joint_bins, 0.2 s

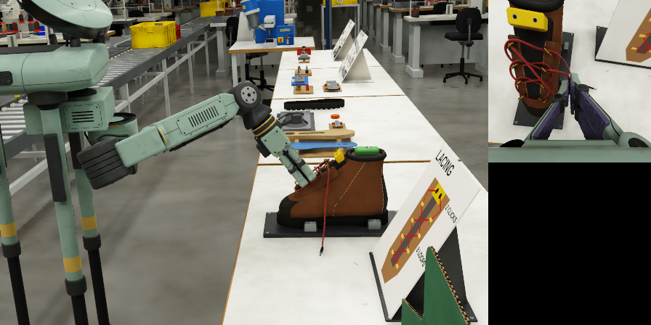R joints 91 101 -69 118 -93 75 33, 709 -224 162, 58 -10 -81, -6 -99 8, 1. Torso joints 618. Base. Camera 463 -1659 647, 7 95 -29, 100 -8 -5

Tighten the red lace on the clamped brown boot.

128 128 127 128 127 128 128 1 128 128 128 128
